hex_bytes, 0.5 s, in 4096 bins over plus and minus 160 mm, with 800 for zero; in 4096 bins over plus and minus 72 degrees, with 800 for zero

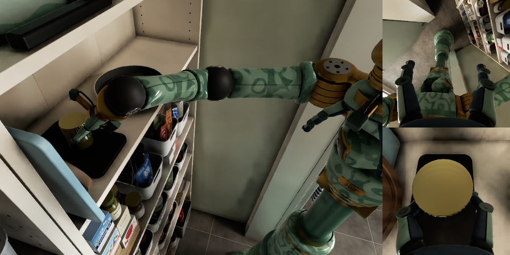R -228 363 359, -72 68 15, 20 -1 98, 41, tips 0 -28 96, 0 24 96. L 205 227 205, 0 100 0, -62 0 78, 83, tips 0 50 96, 0 -49 97. Camera 1859, 2 69 72, 100 -3 0

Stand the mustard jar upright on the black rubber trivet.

7ED7FD81780080080087D8005DB92E800A79A018017FB801800800800000800800800800800800
